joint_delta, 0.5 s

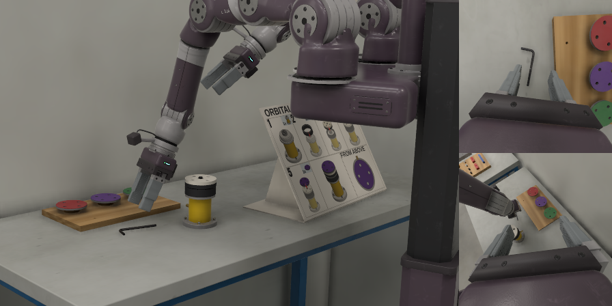R joints 15 -18 93 69 83 41 50, 471 -147 1174, 53 54 -65, 71 -70 0, 94. L joints -22 79 7 74 -61 28 -45, 525 102 922, 23 35 -91, 83 -56 0, 56. Torso joints 938. Base. Camera -427 1549 1423, 44 -87 -22, -89 -45 3

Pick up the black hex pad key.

R500500500500500500500500 L510515511483463489526472 B500500500
